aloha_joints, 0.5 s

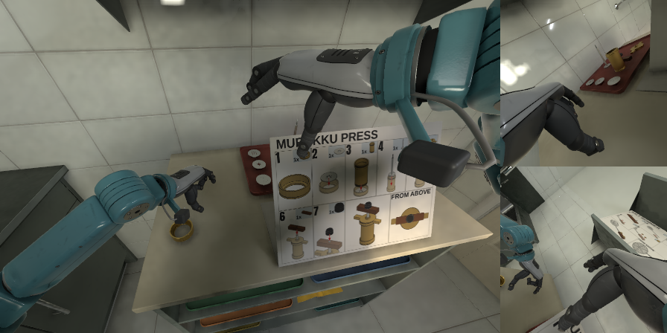R joints 97 46 -41 142 66 -85 47, 425 -97 330, 49 21 -85, 63 58 51, 96, tips 15 -12 123, 21 106 124, 4 106 125. L joints 55 31 -49 119 32 -68 40, 538 46 72, 20 -27 -94, -85 42 -30, 50, tips 15 -2 124, 15 -91 126, 6 -43 74. Torso joints 232. Base. Head -10 40. Camera 183 -15 456, 75 -13 -64, -17 -98 0
[0.966, 0.545, -0.856, 2.073, 0.565, -1.194, 0.696, 0.52, 0.015, -0.002, 0.124, 0.015, -0.091, 0.126, 0.006, -0.043, 0.074, 1.702, 0.803, -0.718, 2.486, 1.156, -1.488, 0.827, 1.00, 0.015, -0.012, 0.123, 0.021, 0.106, 0.124, 0.004, 0.106, 0.125, 0.232, 0.000, 0.000, 0.000, -0.175, 0.699]

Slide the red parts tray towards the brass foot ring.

[1.260, 0.351, -1.080, 1.689, 0.766, -1.016, 0.064, 0.53, 0.015, -0.002, 0.124, 0.015, -0.091, 0.125, 0.006, -0.043, 0.074, 1.700, 0.804, -0.717, 2.486, 1.156, -1.486, 0.827, 1.00, 0.015, -0.012, 0.123, 0.021, 0.106, 0.124, 0.004, 0.106, 0.125, 0.232, 0.000, 0.000, 0.000, -0.174, 0.699]
